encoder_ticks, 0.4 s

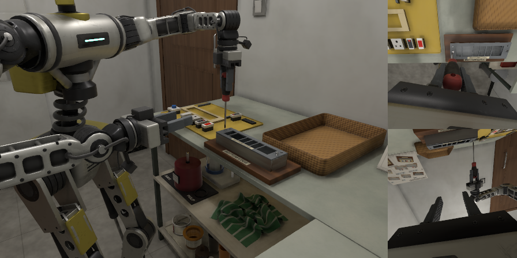R joints 22 62 -57 133 45 3 2, 359 -44 1029, 46 89 -1, -89 46 -5, 48. L joints 108 71 -104 116 -83 91 85, 379 312 1027, -1 0 -100, 65 -76 -1, 33. Torso joints 446. Base. Camera 611 -598 1246, -34 86 -37, 93 36 -2
2299,2753,1403,3556,2562,2081,2067,48,3277,2859,869,3369,1102,3083,3013,33,446,0,0,2048

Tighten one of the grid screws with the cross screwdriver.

2299,2753,1403,3556,2562,2081,2066,48,3272,2863,875,3371,1101,3081,3629,0,446,0,0,2048
